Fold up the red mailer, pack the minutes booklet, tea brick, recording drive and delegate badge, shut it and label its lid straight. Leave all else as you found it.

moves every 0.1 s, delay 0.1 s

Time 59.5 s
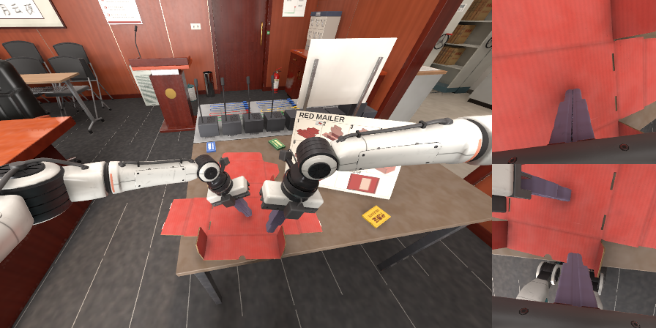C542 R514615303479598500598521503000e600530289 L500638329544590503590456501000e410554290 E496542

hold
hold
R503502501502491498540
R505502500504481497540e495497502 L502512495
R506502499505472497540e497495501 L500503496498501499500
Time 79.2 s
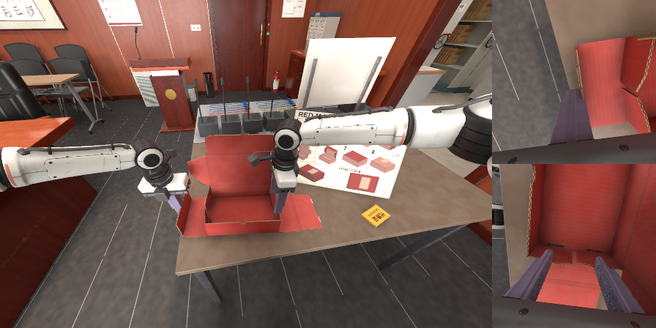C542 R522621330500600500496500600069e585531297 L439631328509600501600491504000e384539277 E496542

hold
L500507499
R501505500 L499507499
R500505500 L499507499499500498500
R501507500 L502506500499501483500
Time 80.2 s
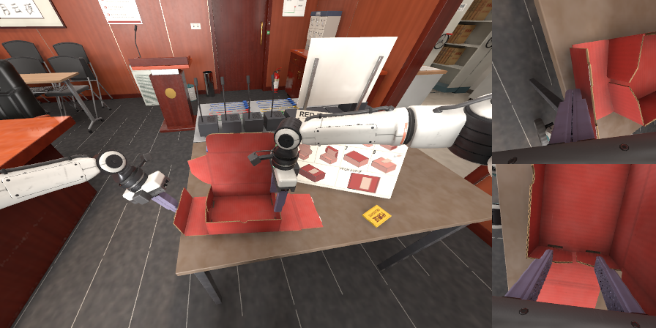C542 R523621331500600501496499600068e586531297 L440632328551586501586449503000e375550265 E496542

L502513500500499502500
L501513500499500512500
L501510501498500522500
L499509501498500530500
L497509501498500534500e533476538
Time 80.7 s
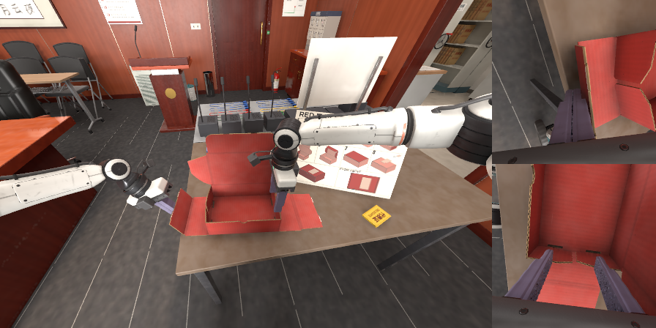C542 R523621331500600501496499600068e586531297 L441638328542591501591458504000e377549268 E496542

L497510501498500532500e540480539
Re499504501 L499509501499500520500e528492524
L502508501499500507500e512500509
L505507501
L508507501499500499500
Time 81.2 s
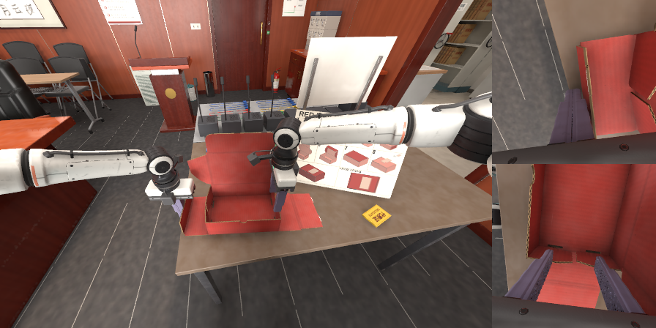C542 R523621331500600501496499600068e585531297 L440638328499600500600501504000e391540282 E496542

L508506501500500493500
L508504501500501485500
L506503500500501479500
L508502500501500476500
L510498500501500476500
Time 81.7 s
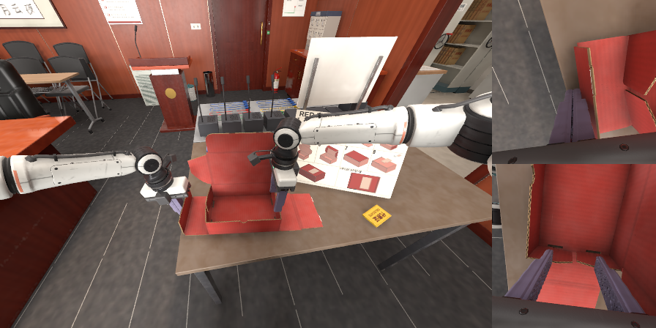C542 R523620331500600501496499600068e586530297 L442638328517599500598483503000e385543276 E496542

L513494501500500478495
L515488502500500481500
L518483502501501484500
R500515499 L521482502501501485500e496505493
L524483502501500486500e498504496
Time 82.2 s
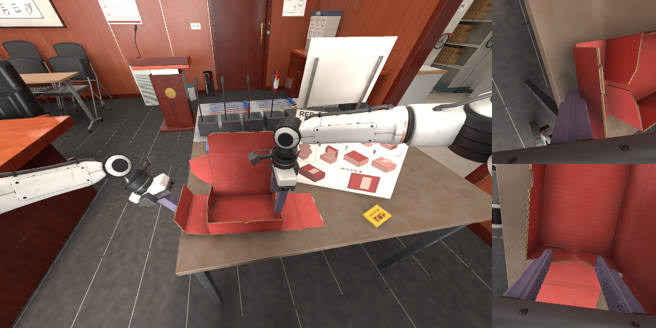C542 R523620331501600500496500600071e586530297 L445633328551586502586449504000e376550266 E496542

L518489502500500491500
R501500502500500500504 L492507500499500504500
R501500502
hold
hold
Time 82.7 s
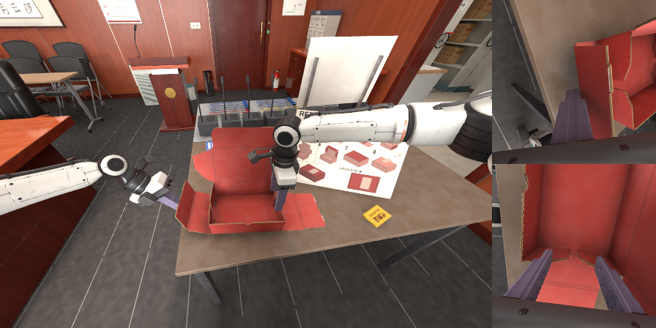C542 R523620331501600500495500600069e585530296 L447631328557582502582443504000e375550264 E496542

L500500501
R501504499500500500495
R502505499 L498502501500500501500
R504505499 L495504501501500503500
R507507499499500500505 L494507501500500504500
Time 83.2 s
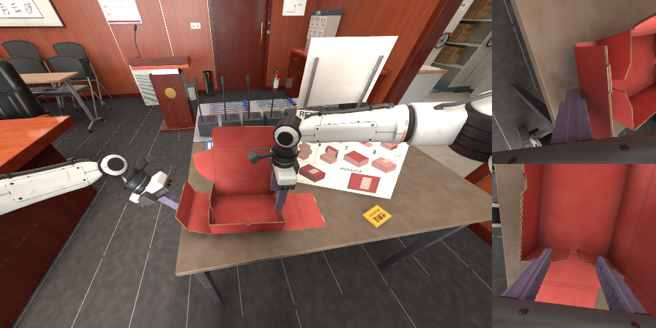C542 R523619332501600501496499600072e586530296 L447631328557582502582443504000e375551265 E496542

R508508499499500500514 L496510501500500503500
R507511499 L499511501500500502500
R505514499 L501510500500500502500
R504515499 L501507500500500502500
R504515499499500500504
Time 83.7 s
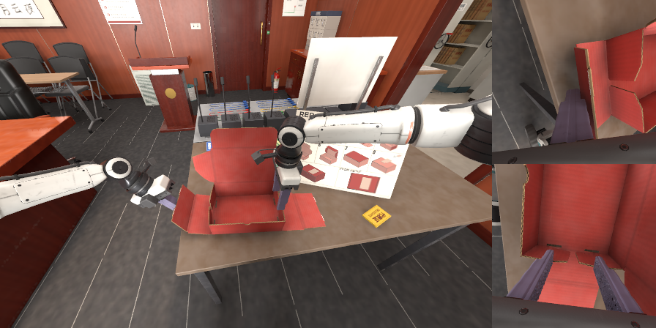C542 R526620332500600501496499600066e588530296 L446636329552585503585448503000e376551266 E496542

hold
R504518498497500499490
R503518497497500499500
hold
R503518497
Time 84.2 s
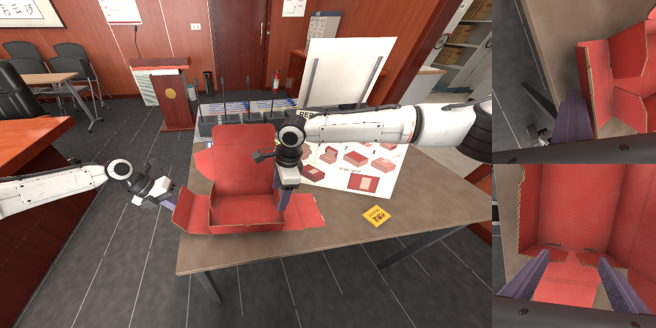C542 R526619333501600503496497600080e588530296 L446636329551586503586449503000e377551267 E496542

hold
hold
hold
hold
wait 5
R503514498498500500488 L502497501499500496500
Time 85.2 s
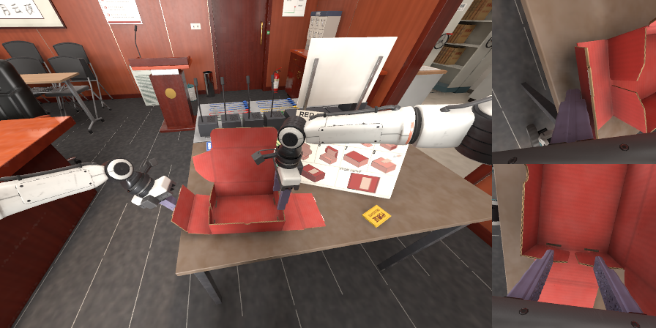C542 R526620332501600502496498600066e588530296 L446636329551586503586449503000e376551266 E496542

L504492501500500492500
L506488501500499491500
R501511499 L510485501500500491500
R501512500 L513486501501500493500
L514489501500500495500
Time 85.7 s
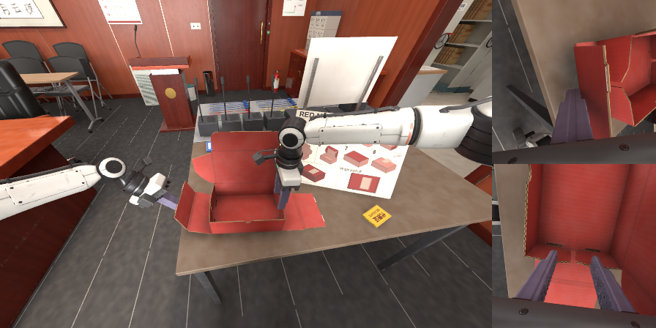C542 R526621332501600501496499600055e588531296 L448631329562579503579438503000e375553264 E496542

R502513499 L514492501
R502513499 L512495502
L509498502
L507501502500500501500
L505502501
